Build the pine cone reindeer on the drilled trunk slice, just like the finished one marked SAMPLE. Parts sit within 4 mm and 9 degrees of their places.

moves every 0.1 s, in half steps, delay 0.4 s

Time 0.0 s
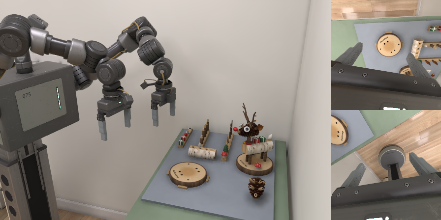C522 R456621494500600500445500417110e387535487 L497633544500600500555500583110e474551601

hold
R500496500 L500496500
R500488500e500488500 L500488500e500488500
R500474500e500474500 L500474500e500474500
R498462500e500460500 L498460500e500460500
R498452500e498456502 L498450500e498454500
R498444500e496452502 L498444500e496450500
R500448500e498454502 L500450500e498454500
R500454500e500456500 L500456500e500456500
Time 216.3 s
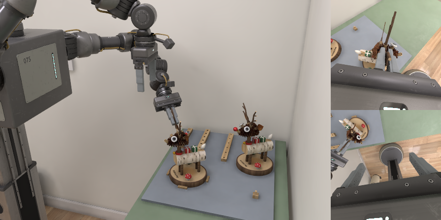C522 R484579496500600500474500403110e421494468 L509637542531563428405512469006e465570646

L500508498
hold
hold
hold
hold
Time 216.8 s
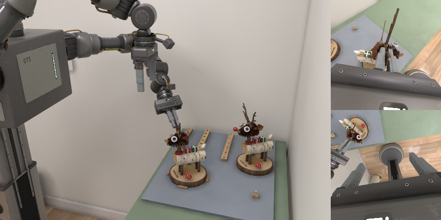C522 R484579496500600500474500403110e421494468 L509639541531563428405512470007e466572645

hold
L500500500502500500529
hold
hold
L500500498
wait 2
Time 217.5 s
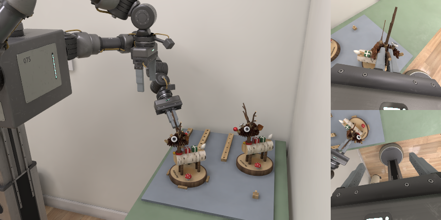C522 R484579496500600500474500403110e421494468 L509639541531563429406512470019e466572645

L498494502
L495480508
L490462517e486474521
L484438527e477460532
L479424536e468456539
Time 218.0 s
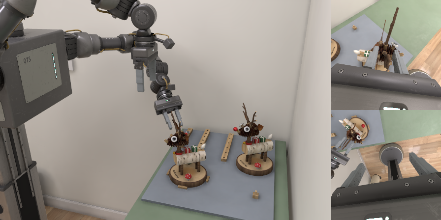C522 R484579496500600500474500403110e421494468 L509639541531563429406512470035e466572645

L479422552500498502500
L488444569503496508500
L504492587509490517500
L519538598512484525500
L527564601515480529500
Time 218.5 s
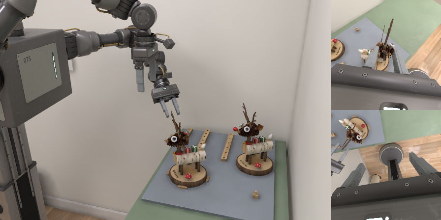C522 R484579496500600500474500403110e421494468 L505624549531563429406512469035e459563653

L527570597517478532500
L526572595519476532500e504498496
L524570592519474530500e511496493
L526570595522472528500
L526574595522472526500
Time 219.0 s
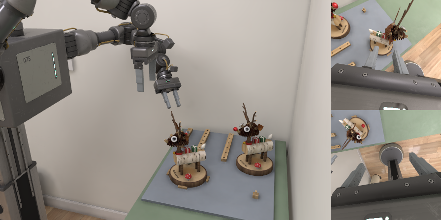C522 R484579496500600500474500403110e421494468 L509632573526576440410496457035e452562660

L526576593522472524500
L526574591522470524500
L526574593524470522500
L526574593524470520500
L526574591524470518500
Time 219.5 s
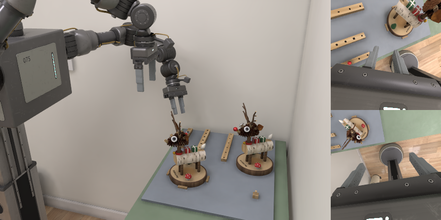C522 R484579496500600500474500403110e421494468 L515650596517590459425485435035e455563657

L526576589524468518500
L524578589525468516500
L524580587525468514500
L523580580523472512500
L520578566519478508500
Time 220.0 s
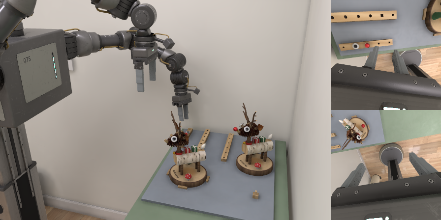C522 R484579496500600500474500403110e421494468 L522669620507598481448488415035e465569647

L516574548514488503500
L510564527508494501500e512570435
L505544510e504550458
L502526502
hold
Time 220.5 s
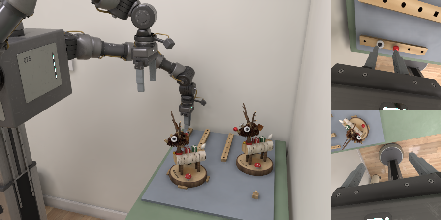C522 R484579496500600500474500403110e421494468 L527689638500600499468499405035e473586627

hold
hold
L500500498500500500482
hold
hold
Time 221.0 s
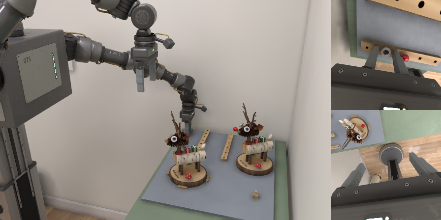C522 R484579496500600500474500403110e421494468 L528695640500600500469500405035e474594621

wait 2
L500488500
L498472500
L490452495498498498500
L480436482496496498500
L463430461491488493500
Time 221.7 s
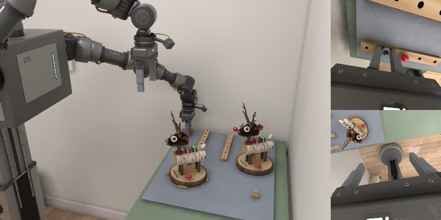C522 R484579496500600500474500403110e421494468 L528695639500600500469500405023e474593621

L451432439483480488500e435444617
L444436425479474486500
L447440415475472486500
L450446407473470486500
L452450405473470488500
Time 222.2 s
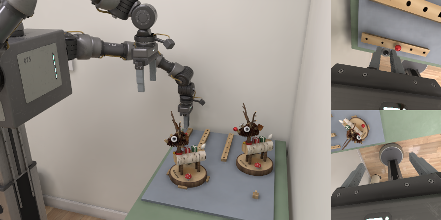C522 R484579496500600500474500403110e421494468 L523682634504600497474498403023e466577643

L452450403473470490500
L455450402471472489500
L459452400469472489500
L461454400469474491500
L465454400468474493500
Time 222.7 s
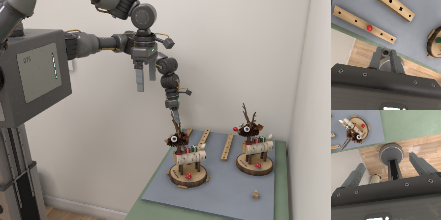C522 R484579496500600500474500403110e421494468 L510667613520596480498480402023e451573660

L467452397468474493500e500500500
L471452395468476493500
L473452393466476493500
L477456394466478495500
L483458394464478497500
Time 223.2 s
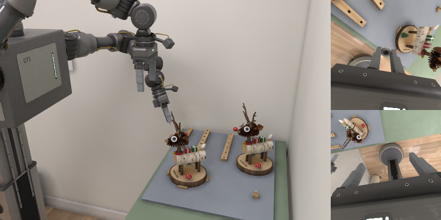C522 R484579496500600500474500403110e421494468 L501655588535586463518455413023e446573664

L492462393468482497500
L501470396472484498500e549528448
L512486409480488498500e549528444
L521504428488494499500e543524448
L520514456
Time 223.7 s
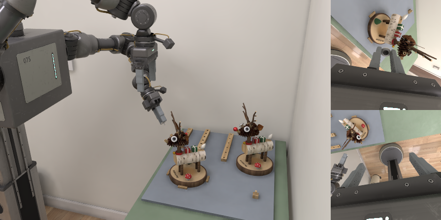C522 R484579496500600500474500403110e421494468 L495643561547571448531431435023e453578657

L516516477
L509510491
hold
hold
hold
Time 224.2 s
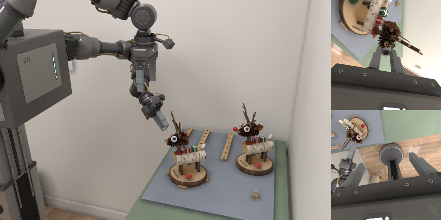C522 R484579495500600500474500403110e421494468 L499643543552564443535424446023e462583646

hold
L502500502
L504500504
L506500505
L508502503
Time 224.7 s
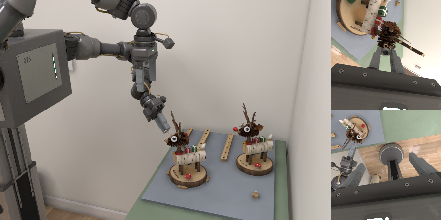C522 R484579496500600500474500403110e421494468 L500644542552564443535424446023e463584646

L508504499
L507506495
L505506492
L505506492
L505506494
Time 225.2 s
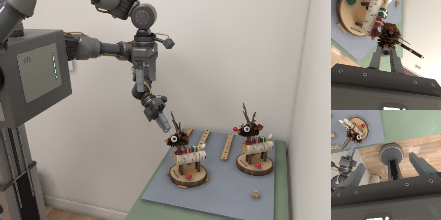C522 R484579496500600500474500403110e421494468 L501644543552564443535424446023e462584646

L505508494
L505508492
L505508492
L505506494
hold
